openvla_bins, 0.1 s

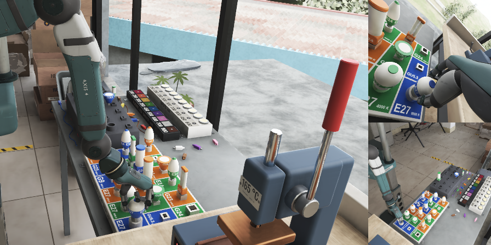R -135 241 1072, -10 90 43, 99 3 16, 26, tips 12 17 125, 18 73 125, 6 44 70. Base. Camera 787, 10 -90 -42

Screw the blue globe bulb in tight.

128 128 128 128 128 128 32 126 114 130 126 141 131 128 128 128 128 128 128
